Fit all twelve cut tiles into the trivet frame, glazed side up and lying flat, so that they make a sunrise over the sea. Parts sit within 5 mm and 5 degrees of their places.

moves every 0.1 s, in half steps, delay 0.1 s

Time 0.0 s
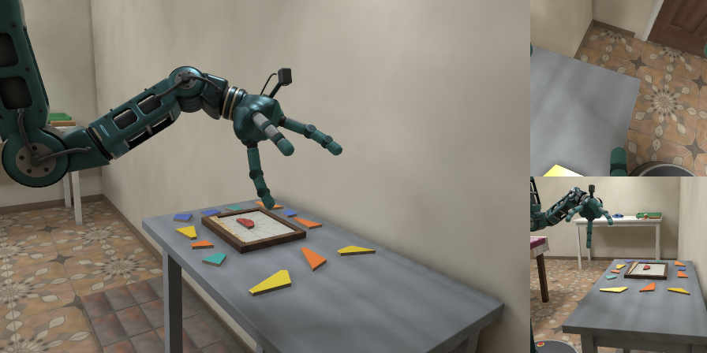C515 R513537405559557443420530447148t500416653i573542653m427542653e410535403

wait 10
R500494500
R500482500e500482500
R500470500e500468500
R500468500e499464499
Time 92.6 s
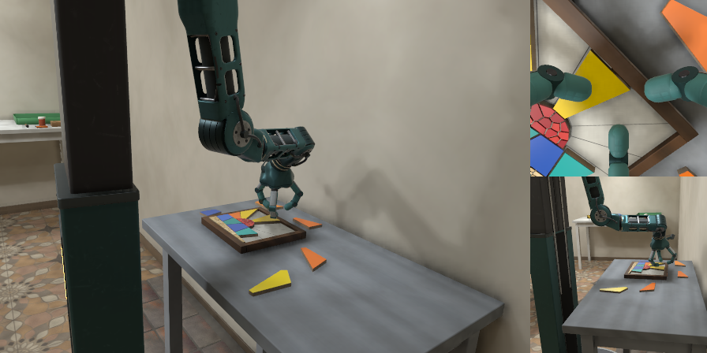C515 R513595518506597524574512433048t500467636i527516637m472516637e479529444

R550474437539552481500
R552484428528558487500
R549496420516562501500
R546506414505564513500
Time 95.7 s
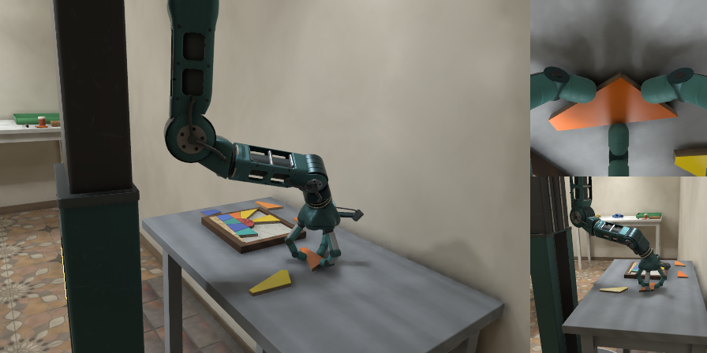C515 R534608466500600500450500413041t500471637i525514637m475515637e465530433

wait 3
R500494500
R500488503500498497500
R498472511501486490500
R494456522503472481500
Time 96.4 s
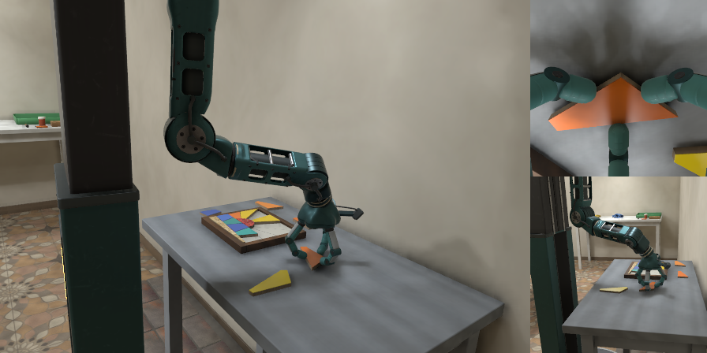C515 R534607466501600500451501413041t500471637i525514637m475515637e464530433

R490440537507456471500
R487434553511446464500
R483442569512440463500
R481456580514440467500
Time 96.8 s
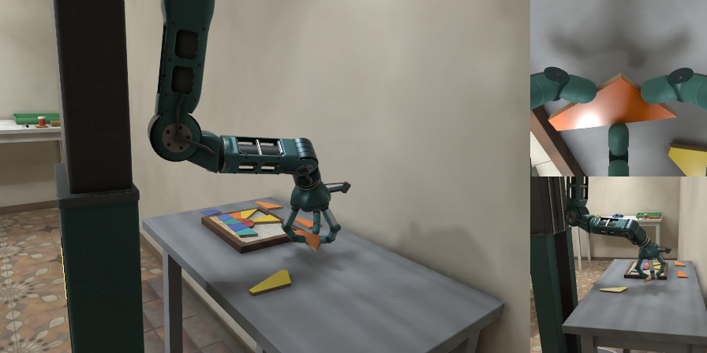C515 R533595474519598507478512403041t500471637i525514637m474515637e457529430

R472474590510438477500
R462492595505436488500
R455510594494438503500
R451524586480442516500
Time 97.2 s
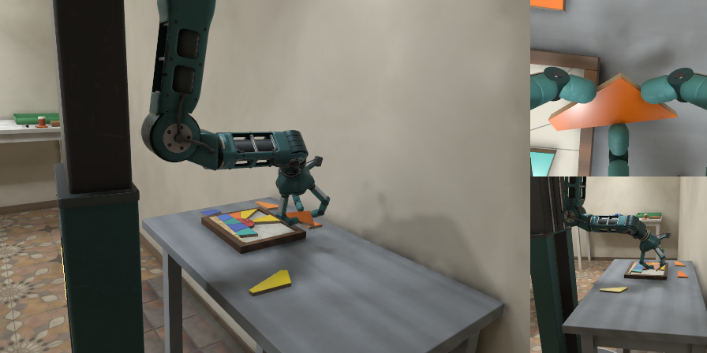C515 R527589492529592525525518405041t500471637i525514637m474515637e459529428

R451536577467446524500
R455540567460454526500
R463536550463466523500
R473526532472478515500
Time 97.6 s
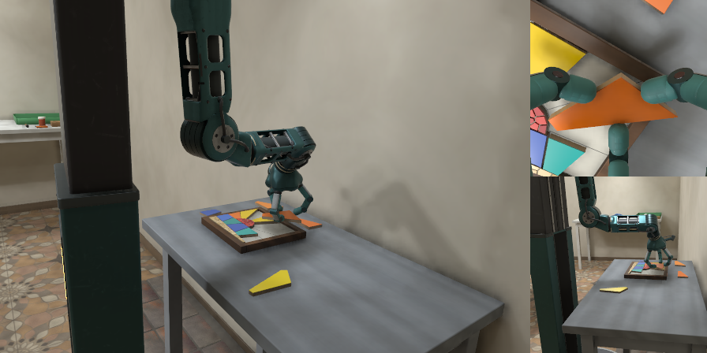C515 R516596508508599513558506419041t500471637i525514637m474515637e476530440

R484514515485488508500
R494504503494496503500
hold
hold
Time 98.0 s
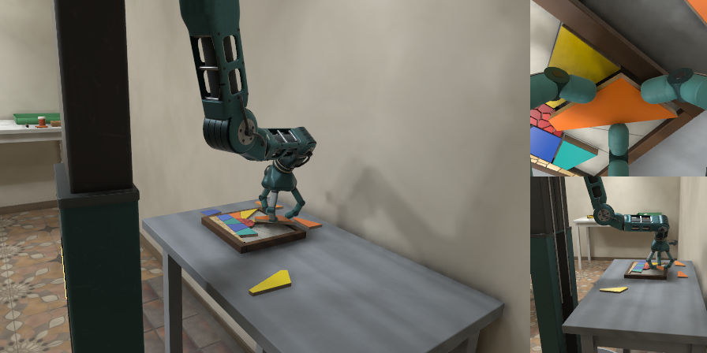C515 R512600512500600500566499425041t500471637i525514637m474515637e483528449

hold
hold
hold
hold
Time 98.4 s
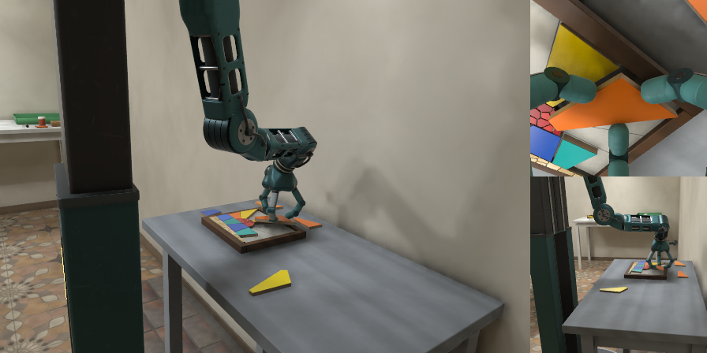C515 R512600512500600500566500425041t500471637i525514637m474515637e483528449

R501498501
hold
hold
hold
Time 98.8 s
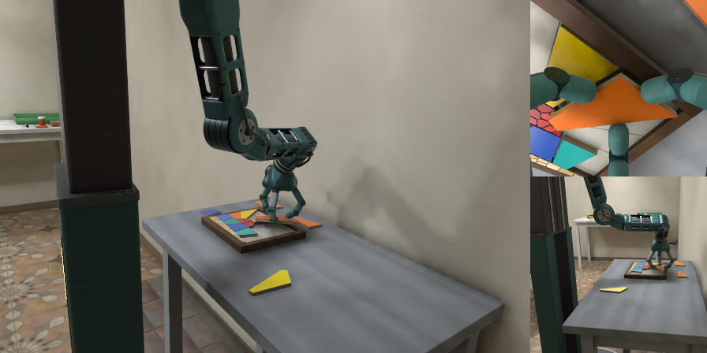C515 R513599512500600500566500425041t500471637i525514637m474515637e483528449

R499506499
R499510499i495498498
R500510497
R501508499
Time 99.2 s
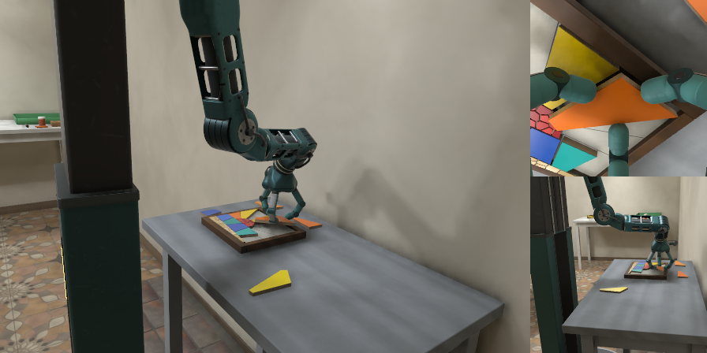C515 R513601512500600500566500425041t500471637i525514637m474515637e483528449

R501508501
R501510501
hold
R499502499t500504497i495499498
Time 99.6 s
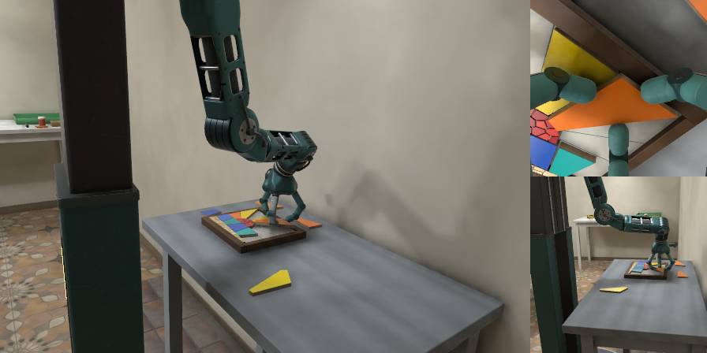C515 R513602512500600500566500425041t500471637i525514637m474515637e483528450

hold
hold
hold
Ri496499498
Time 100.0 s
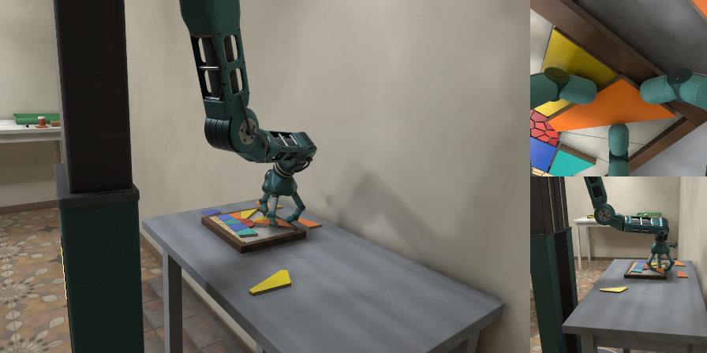C515 R513603512500600500566500425041t500472636i524514637m474515637e483528450

Ri496499498
Ri496499498
Rt500503499i496499499
Ri496499498
Ri496500498
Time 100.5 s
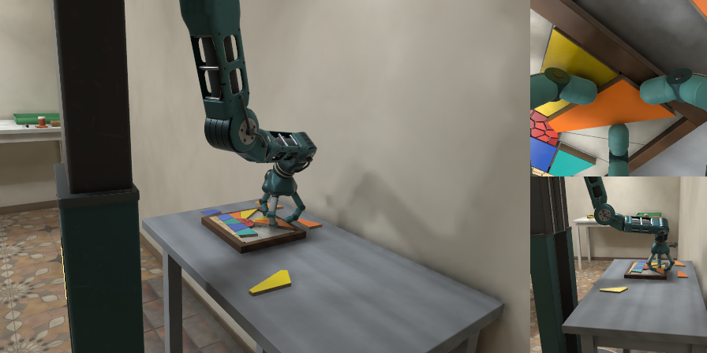C515 R513603512500600500566500425041t500472636i524514636m474515637e483528450

Ri496500498
R500500500500498500500i496500498
R501500499500496500500i496500498
R501500499500496500500i496500498
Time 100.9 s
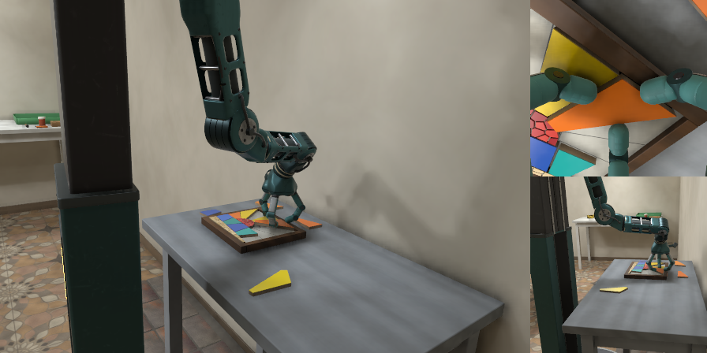C515 R513603512500600500566500425041t500472636i524514636m474515637e483528450

Ri496500499
Ri496500499
Ri496500499
Ri496500499
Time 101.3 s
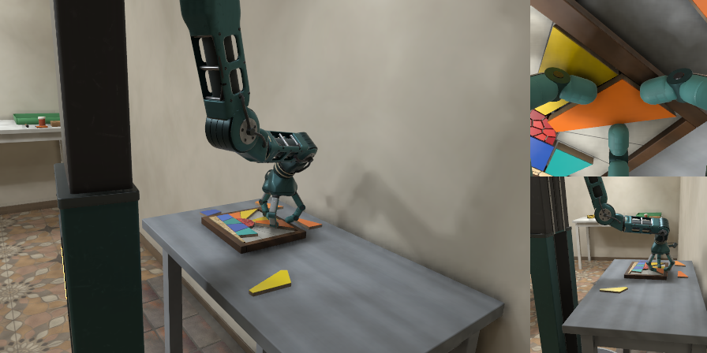C515 R513603512500600500568500426041t500472636i524514636m474515637e484528450

Rt500501499i498500499m503498498
Rt500500499i500500499m501500500
Rt500499500i501501500m499501500
Rt500498500i502501500m498501500
Rt500496501i504502501m497502501
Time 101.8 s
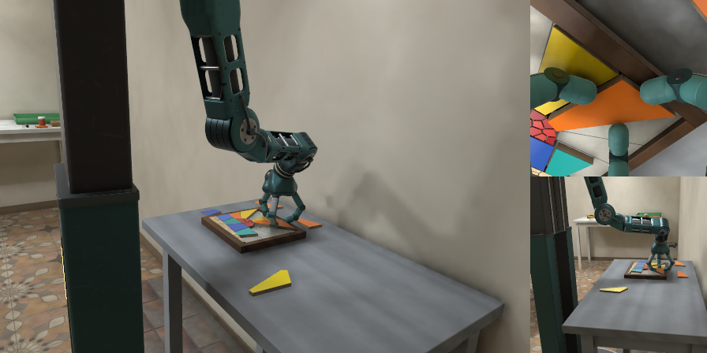C515 R513603512500600500568500426041t500471636i524514636m474515637e484528450

Rm499501500
Ri502501500
hold
hold
hold
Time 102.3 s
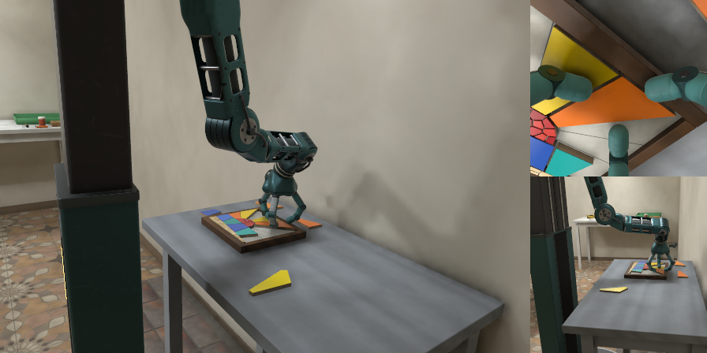C515 R513603512500600500568500426048t500468637i528516636m472516637e484528450

R500496500t500499502i502501503m499501502
R503490497501500499500
R515476489510502495500i501501502
R532462480522506491500t500499501
R551448468534510480500
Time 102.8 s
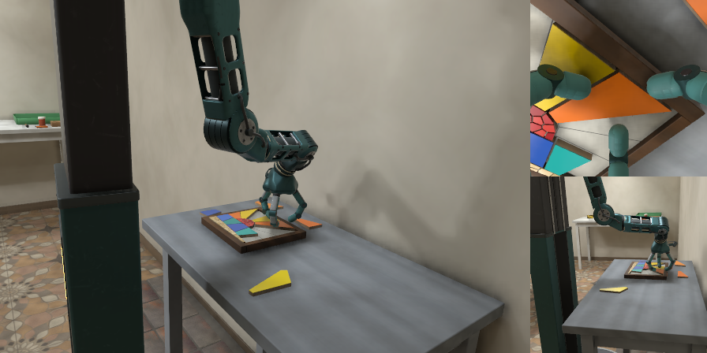C515 R514601511502600503567501426051t500467638i530517639m471517639e482529448

R562442456541514470500
R570442447541518461500
R573450444539520457500
R575458439532526456500
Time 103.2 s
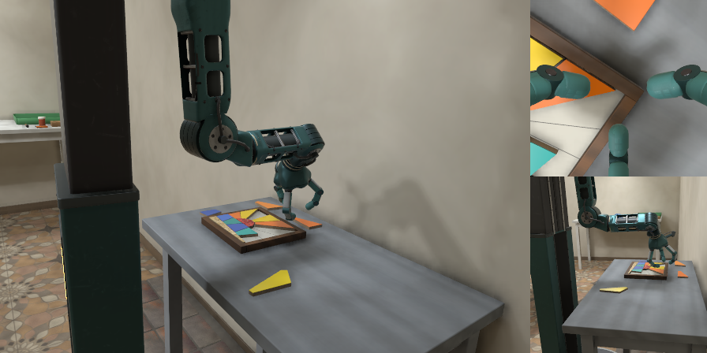C515 R527589504522594528561509421051t500466639i530517639m471517639e472530435

R578464433526532459500
R582468428523538466500
R584472425520542475500
R586476421516544485500
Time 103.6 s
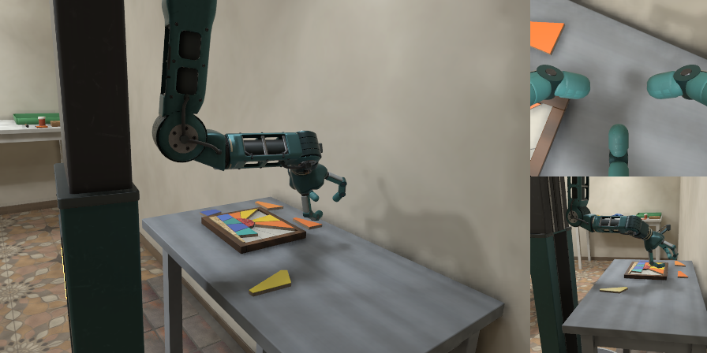C515 R544580490553576538546512412051t500466639i530517639m471517639e460529431

R587480420515546495500
R587480420517548502500
R588482418516548506500
R587484417515546508500
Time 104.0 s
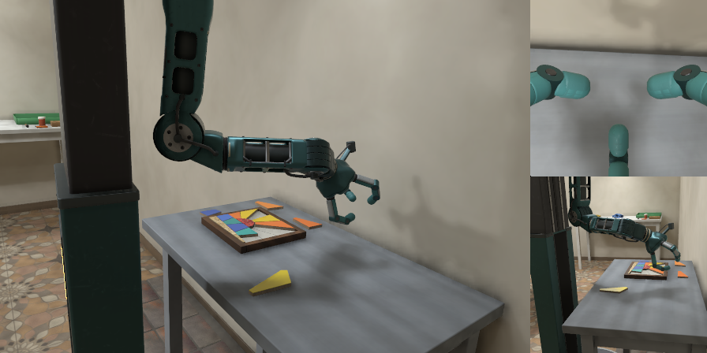C515 R562575473567569527516522404051t500466639i529517639m471517639e461530434

R583484418515542508500
R568486432514536505500
R550490451510526504500
R526494475506514503500
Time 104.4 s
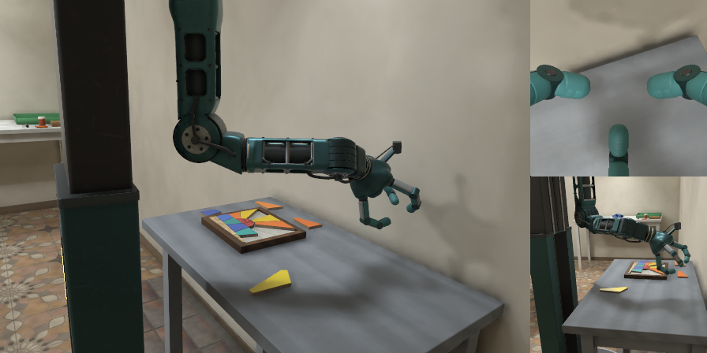C515 R579572457570570514486533406051t500466639i529517639m471517639e471530435

hold
hold
hold
hold
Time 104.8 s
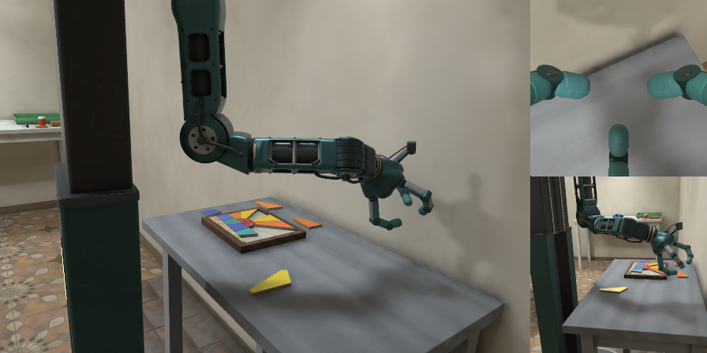C515 R582571453570571512480535408051t500466639i529517639m471517639e473530435

hold
B497500502
B488500506
B474500513
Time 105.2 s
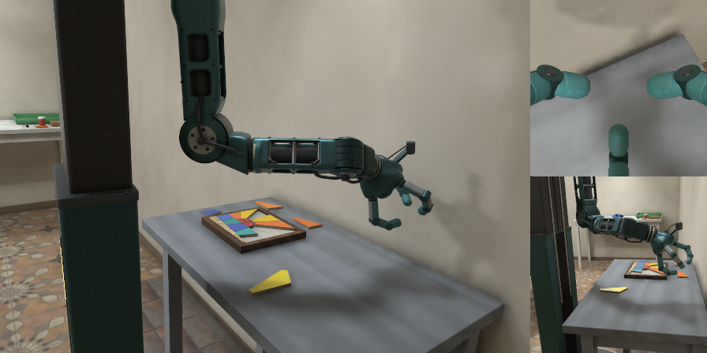C515 R582572453570571512480535408051t500466639i529517639m471517639e473530435

B460499520
B449499526
R490494496 B441498529
B436498531
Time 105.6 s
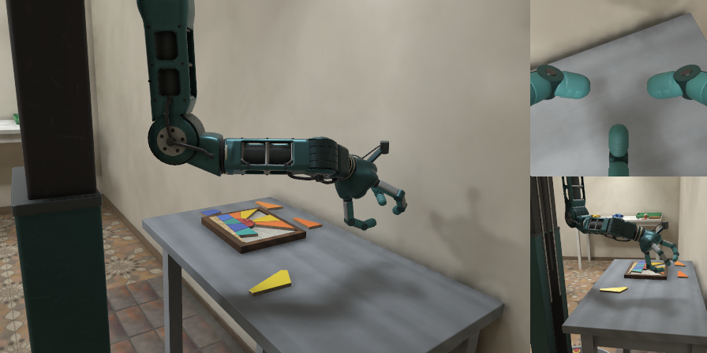C515 R565571452569571516486535407051t500466639i529517639m471517639e460530429

B435498532
B437498530
B442498529
B449499525
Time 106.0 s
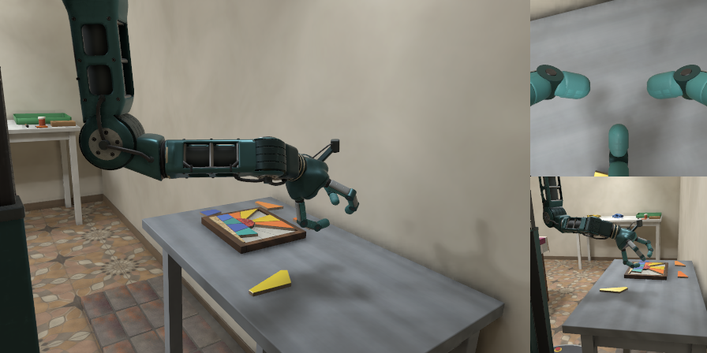C515 R538571449567571522495535406051t500466639i529517639m471517639e436530415

B461499518
B473500513
R507504502 B488500507
B502500504
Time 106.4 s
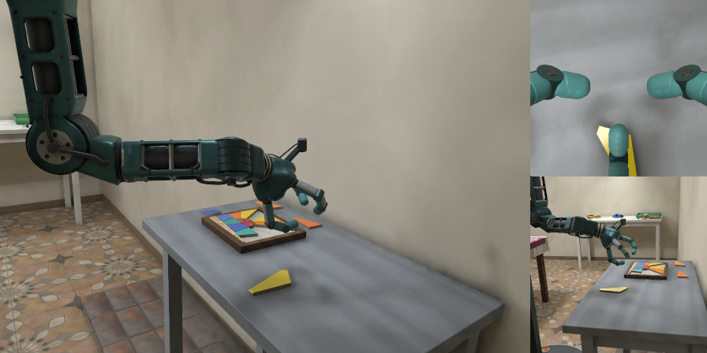C515 R524571445566570526500535406051t500466639i529517639m471517639e422530406

B517500506
B530500512
B543501517
B553501522
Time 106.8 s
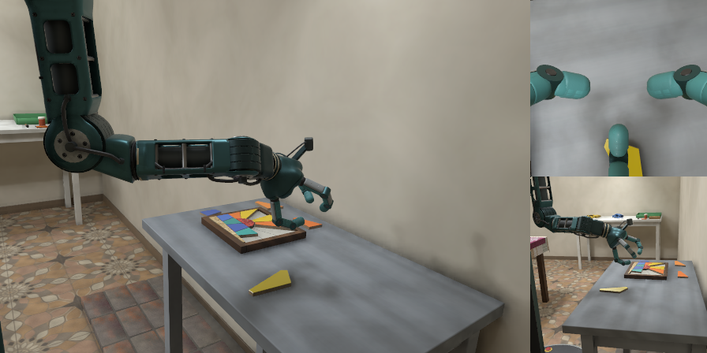C515 R529571453566570527501535406051t500466639i529517639m471517639e426530409

R503504505 B560501523
B564501524
B566502525
B564502525
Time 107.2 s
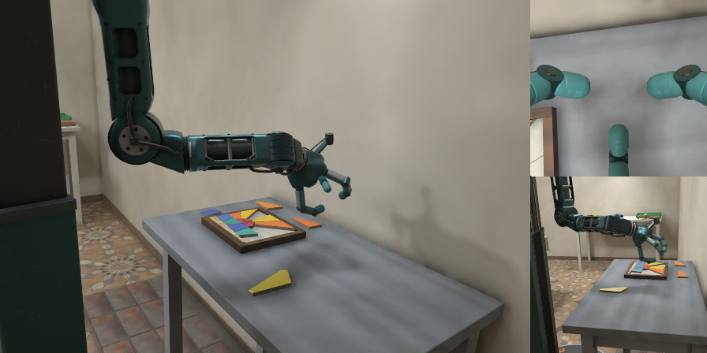C515 R544571478563571531508535407051t500466639i529517639m471517639e442530427

R498498501 B558501521
B550501517
B540501515
R497498495 B527501511
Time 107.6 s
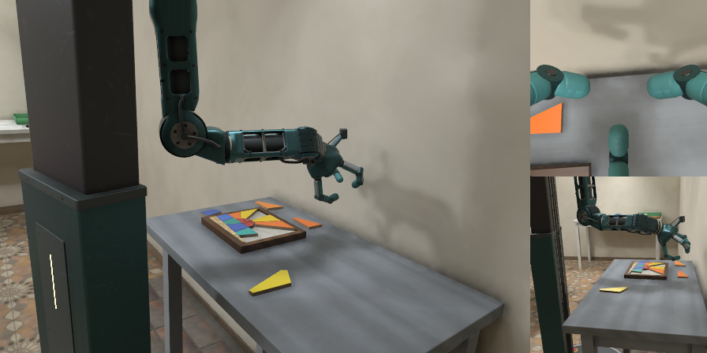C515 R556572503561571535513535407051t500466639i529517639m471517639e458530446

B513500504
hold
hold
hold
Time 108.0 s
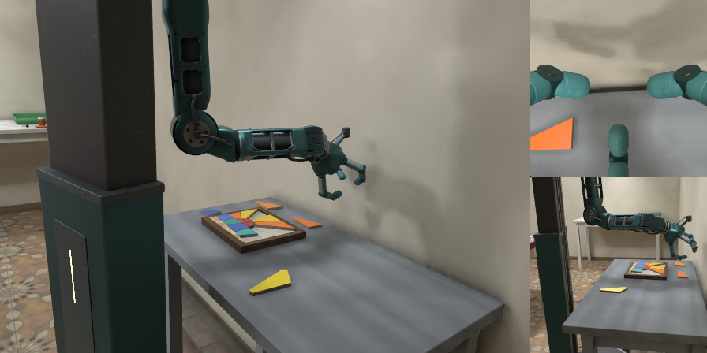C515 R558572508561571536515535407051t500466639i529517639m471517639e463530452

hold
R502502504
hold
hold
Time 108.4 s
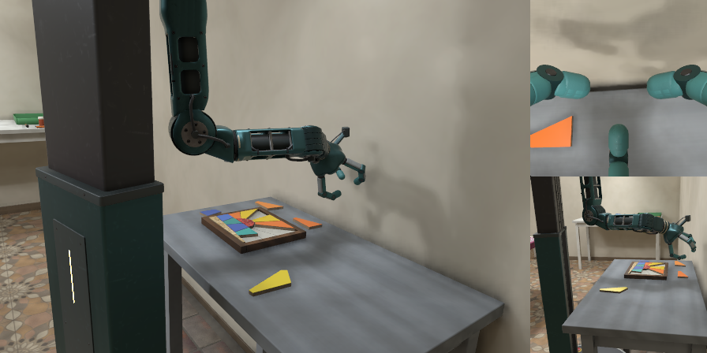C515 R558571508561571536515535407051t500466639i529517639m471517639e463530451

hold
R486506471506508504500
R472518443512518505500
R457526414517528507500
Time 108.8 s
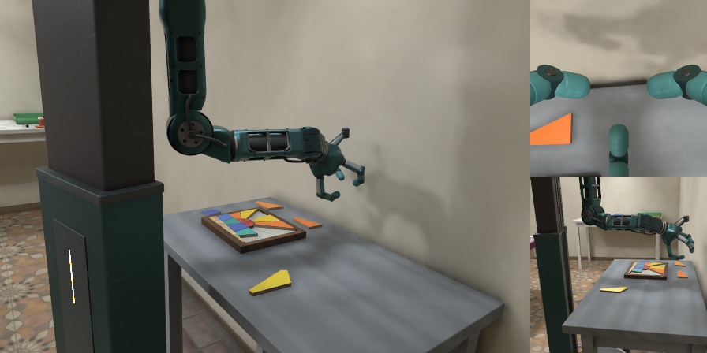C515 R556572504561571536511537408051t500466639i529517639m471517639e461530451

R448528399520534508500
R439530390516540510500
R435530392511544513500
R433530397504544518500
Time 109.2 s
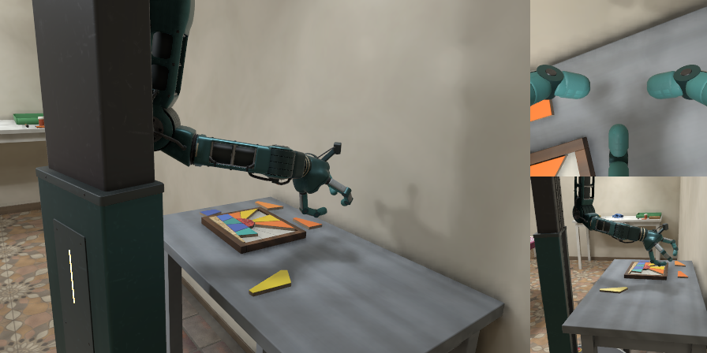C515 R545578483564571529485549414051t500466639i529517639m471517639e444529450

R431532402501544524500
R432536409498542532500
R434540412496540542500
R438546415495536549500
